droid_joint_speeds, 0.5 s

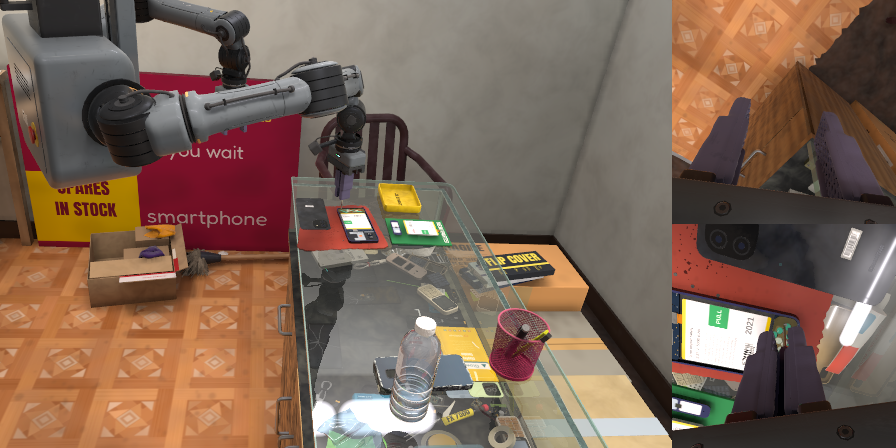R joints 104 19 -115 75 -74 18 145, 581 -153 1021, 0 0 -100, 0 100 0, 9. L joints 107 46 -106 107 -84 10 60, 472 251 1061, 0 0 -100, 100 0 0, 50. Torso joints 461. Base. Camera -260 -1246 1723, 52 69 -50, 82 -56 9

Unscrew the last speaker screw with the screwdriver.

[-0.02, 0.00, 0.01, -0.01, 0.00, -0.02, 0.45, 1.00, 0.00, 0.00, 0.00, 0.00, 0.00, 0.00, 0.00, 0.47, 0.000, 0.000, 0.000, 0.000]
